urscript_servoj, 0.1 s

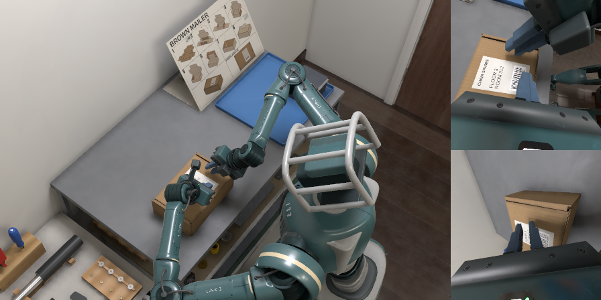R joints 103 33 -102 131 -126 84 9, 439 -82 114, 65 3 -76, -76 -4 -65, 14. L joints 76 37 -75 107 -76 60 -34, 415 -15 113, -9 -70 -71, -99 14 -2, 0. Torso joints 295. Base. Camera -81 859 1666, 27 -53 -80, -88 -47 2
servoj([1.7981, 0.5830, -1.7851, 2.2822, -2.1943, 1.4654, 0.1618]) # right
rq_move(222) # right
servoj([1.3279, 0.6388, -1.3056, 1.8654, -1.3216, 1.0558, -0.6015]) # left
rq_move(255) # left
set_torso([0.295])
set_base([0.000, 0.000, 0.0000])

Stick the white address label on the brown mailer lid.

servoj([1.8116, 0.5896, -1.7799, 2.2822, -2.1746, 1.4613, 0.1536]) # right
servoj([1.3329, 0.6411, -1.3007, 1.8644, -1.3136, 1.0623, -0.6027]) # left
set_base([0.000, 0.000, -0.0003])
